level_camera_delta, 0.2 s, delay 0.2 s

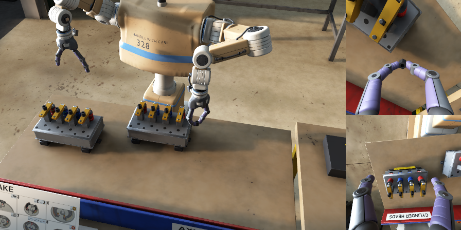R -433 844 1213, 0 100 0, 94 0 -34, 126, tips 0 -74 146, 0 74 147. L 109 969 997, 0 100 -1, 87 0 49, 10, tips 0 12 146, 0 -15 146. Base. Camera 1142, 0 68 73, 100 -1 0

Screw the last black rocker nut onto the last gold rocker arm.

R499500500t500500500i500500500 L436471552501469500490t500486493i500522490 B500500500
